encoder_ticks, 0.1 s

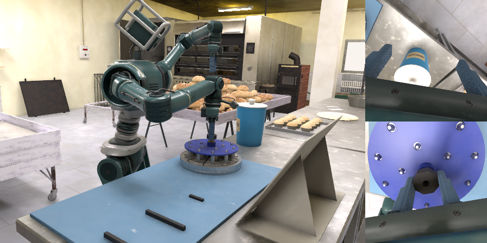R joints 78 49 -72 115 -93 102 59, 411 -191 129, 1 0 -100, 10 -100 0, 38. L joints 155 45 -121 104 135 -100 51, 355 218 375, 0 0 -100, 0 100 0, 110. Torso joints 478. Base. Camera 540 -1359 436, -20 96 -21, 98 21 3
2941,2601,1234,3353,989,3205,2719,38,3808,2558,676,3229,3589,914,2624,110,478,0,0,2048

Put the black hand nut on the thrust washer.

2933,2601,1244,3347,986,3207,3030,28,3807,2556,676,3228,3589,915,2624,110,478,0,0,2048
